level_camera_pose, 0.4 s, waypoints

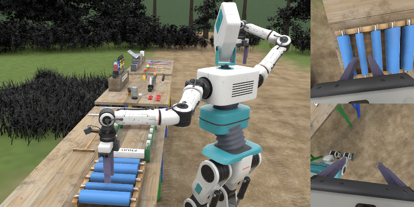R 586 294 1950, 0 100 0, 83 0 56, 128. L -181 628 1010, 0 100 0, 8 0 100, 46. Base. Camera 721, 0 29 96, 100 -1 0
R647574737500600500583500556128 L455657502500600500508500600046 B500500500

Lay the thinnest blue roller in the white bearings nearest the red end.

L454670503500600500508500600046
